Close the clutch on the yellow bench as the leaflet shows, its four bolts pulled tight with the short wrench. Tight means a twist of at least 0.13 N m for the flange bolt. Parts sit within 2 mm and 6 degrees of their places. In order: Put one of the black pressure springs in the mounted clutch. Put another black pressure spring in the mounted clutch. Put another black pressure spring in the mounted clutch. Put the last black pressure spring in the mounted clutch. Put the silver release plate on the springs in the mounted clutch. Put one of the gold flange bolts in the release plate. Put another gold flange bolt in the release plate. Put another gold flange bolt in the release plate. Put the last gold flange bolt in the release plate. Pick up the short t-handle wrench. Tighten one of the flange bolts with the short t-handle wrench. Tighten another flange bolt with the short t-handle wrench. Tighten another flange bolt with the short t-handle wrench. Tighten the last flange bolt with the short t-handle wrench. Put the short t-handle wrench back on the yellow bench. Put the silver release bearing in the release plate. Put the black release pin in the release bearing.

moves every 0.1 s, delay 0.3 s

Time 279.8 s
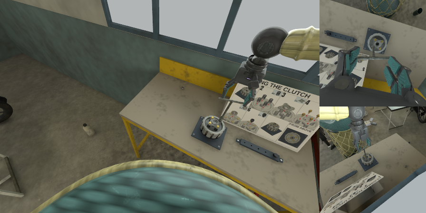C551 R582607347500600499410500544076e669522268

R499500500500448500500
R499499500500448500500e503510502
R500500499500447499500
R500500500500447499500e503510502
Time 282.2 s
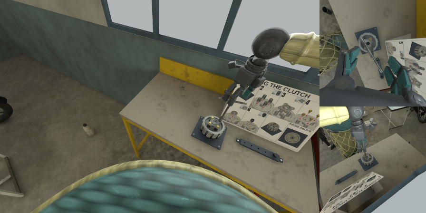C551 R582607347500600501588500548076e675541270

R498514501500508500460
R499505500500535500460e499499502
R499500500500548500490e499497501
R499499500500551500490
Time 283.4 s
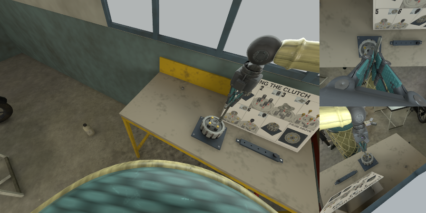C551 R582613347500600500561500421008e674538271

R499499500501552500500e498494500
R499499500501551500500
R499499500501551500500e498494499
R499499500500551500500
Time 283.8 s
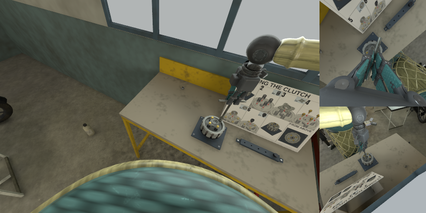C551 R581613347501600499488499401008e673535271

R499499500500552500500e498492499
R499499500501552500500
R500499500501551500500e498493498
R500498500501551500500
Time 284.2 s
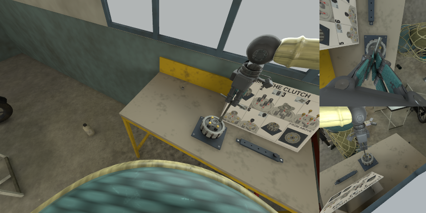C551 R581612347500600499422499438008e672532271

R500498500500552500500e498492498
R499499500500552500500
R499499500501551500500e497491498
R499499500501551500500
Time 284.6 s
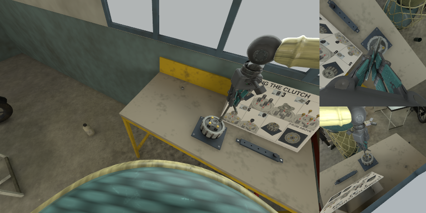C551 R581613347500600499401500511008e671529270

R499499500501551500500e497491498
R499499500501552500500
R499499500500552500500e496490498
R500499500500552500500
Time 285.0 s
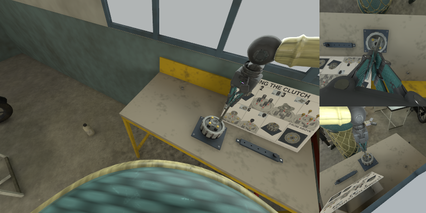C551 R581613347499600499437500577008e670525270

R499499500500551500500e494488499
R499498500500539499510
R499499500500519499507
hold
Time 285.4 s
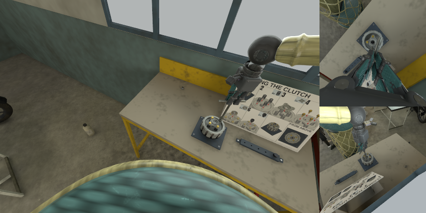C551 R581613347499600500510500600008e668520269

hold
R500494500500495500540
R500485500500488500540e503501495
R499483499500475500540e505505495
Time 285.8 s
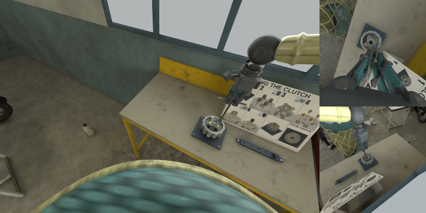C551 R581612347499600500536500593015e666517269

R499491499500460500540e506509498
R500499500500450500522e505512501
R500501501500448499500e505513502
R499500500500448499500
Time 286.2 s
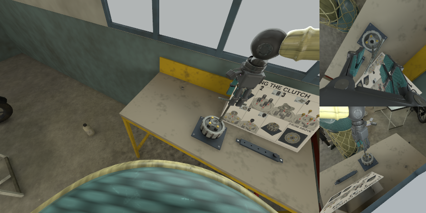C551 R581607347499600500508500600063e667518268

R499499499499447500500e504511503
R499500499499447500500
R500501501500448500500e504511502
R500501500500447499500
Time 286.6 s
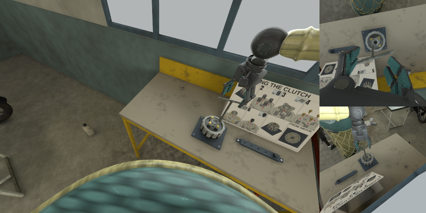C551 R581607347499600500435500576076e669523268

R499499500500448499500e504510502
R499499500500448500500
R500500500499447500500e503510502
R500500500500448500500
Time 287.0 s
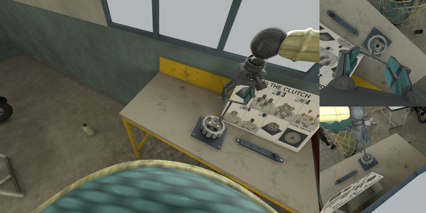C551 R581607347500600499400500507076e671527269

R499500500500448500500e502508502
R499499499500448499500
R499500500500447499500e502509503
R499500500500448500500
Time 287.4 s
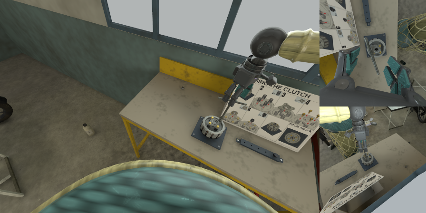C551 R581607347500600499425499434076e672531270

R500500500500448500500e502509501
R500500500500447499500
R499500500500448499500e502507501
R499500500499449500500
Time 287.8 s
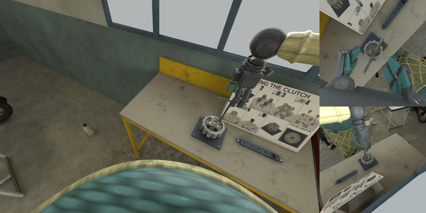C551 R581607347501600500485500401076e673535270

R500500500499450500500e502507500
R500499500500450500500
R499500499500450500500e502508500
R499499500500450500500
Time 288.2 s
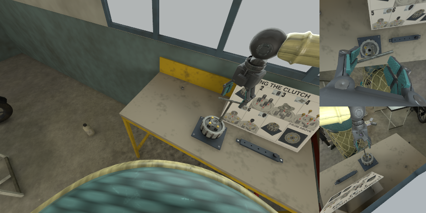C551 R581608347501600500560500420076e674538271

R499500500500450499500e502507501
R500500500500450499500
R500500500500452500500e501506500
R499499500500467500500
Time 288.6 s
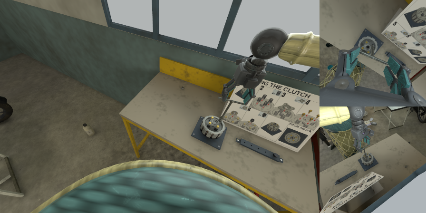C551 R581607347500600501600500492076e675540271

R499500500500487500500
hold
hold
R499509501500493500500
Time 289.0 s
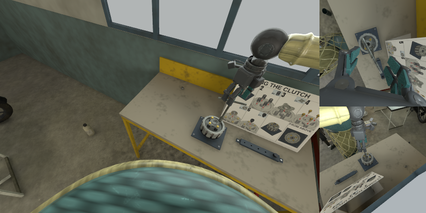C551 R581607347500600501588500548076e675543271

R499518501500489500460
R499514501500510500460e500506503
R500505500500537500460e499501502
R500500499500549500460e499496500
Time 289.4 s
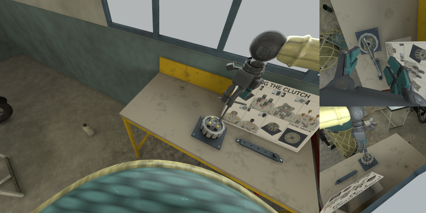C551 R581609347500600501585500552076e676543271

R499499499500552500469
R499499500500551500500e498494501
R499499501501551500500
R499499500501552500500e499495500
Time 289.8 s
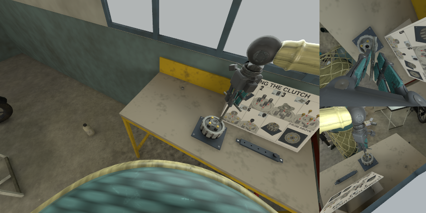C551 R581613347500600501600500504009e675544272

R499499500501552500500
R499499500501551500500
R499499500501551500500e499495499
R499499500501552500500
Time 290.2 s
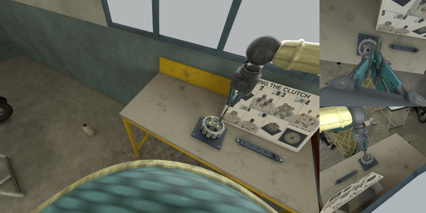C551 R581613347501600500574499433008e675542272

R500499500501552500500e498495499
R500499500500552500500
R499499500500551500500e498494500
R499498500500551500500
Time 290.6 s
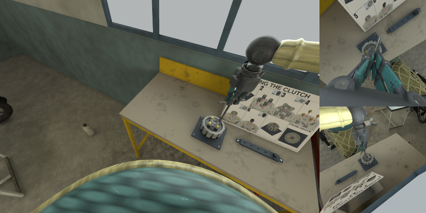C551 R581613347501600500505500400008e674539272

R499498500501551500500e498493499
R499499500501552500500
R499499500501552500500e499494498
R499499500501551500500
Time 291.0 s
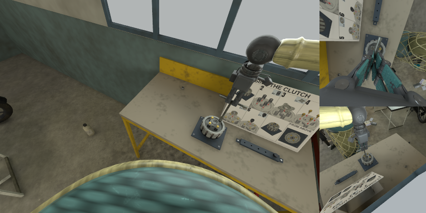C551 R581613347500600499434499425008e673536272

R499499501501551500500e499494498
R499499501501551500500
R499499500501552500500e499493497
R499499500501552500500
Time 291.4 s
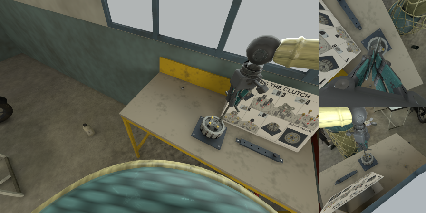C551 R581613347500600499400500493008e672532271

R499499500501552500500e499493497
R500499500501551500500
R499499500501551500500e498492497
R499499500501552500500
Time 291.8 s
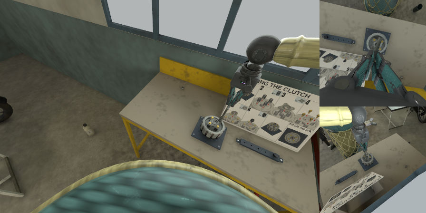C551 R581613347499600499424500565008e671529271

R499499500501552500500e496490498
R499498500501551500510
R499498500501537500507e497492499
R499498500500517500500
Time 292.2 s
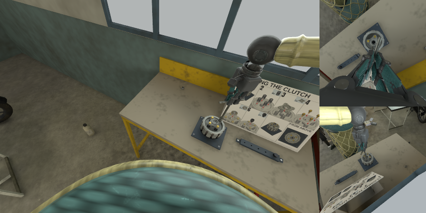C551 R581613347499600500492500600008e669525270

R500500500500504500500
R500500501500500500540
R500494500500494500540
R499485500500486500540
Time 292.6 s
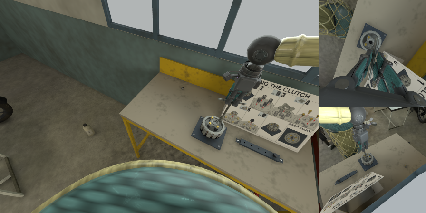C551 R581613347499600500536500593015e668522270

R499484499500473500540e503503496
R499492499500459500519e505510499
R500499500500450500500e505512500
R500501501500448499500
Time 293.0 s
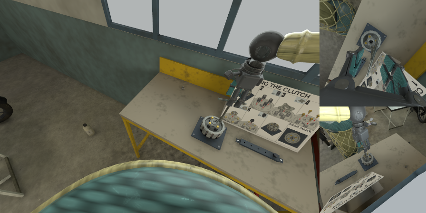C551 R581609347499600500521500598061e668522269

R499500500500448499500e503510503
R499499499499447499500
R500500500499447500500e504511502
R500500500500448500500
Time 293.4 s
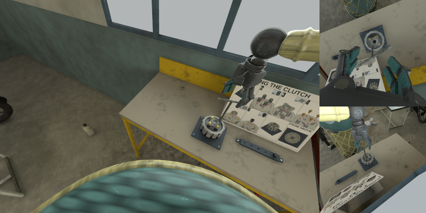C551 R581608347499600500450499586076e670525269

R500500500500448500500e503510502
R499500500500447499500
R499500500500448499500e502509503
R499500500499448500500
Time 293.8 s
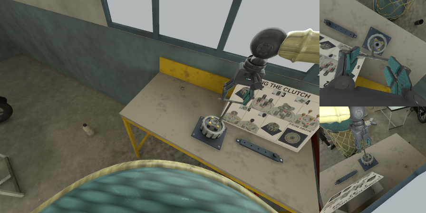C551 R581608347499600500403499524076e671530269

R500500500499448500500e502509502
R500499500500448500500
R499500499500447500500e502508501
R499499499500447499500
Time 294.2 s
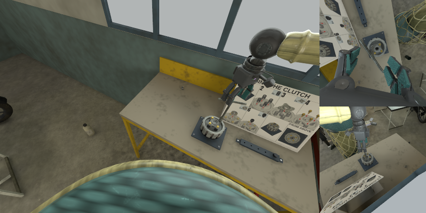C551 R581608347500600499415499448076e673533271

R499500500500448499500e502507501
R499500500500448500500
R500500500500449500500e502508500
R500499500500450500500
